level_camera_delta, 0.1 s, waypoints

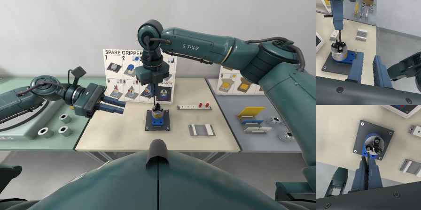R -17 294 331, 0 100 -1, 87 0 50, 4. L -131 283 243, 92 39 -2, -2 0 -100, 20. Base. Head 0 48. Camera 1345, 0 74 67, 100 0 0

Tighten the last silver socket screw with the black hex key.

R500500500500499500496 L500500501 B500500500 E504499
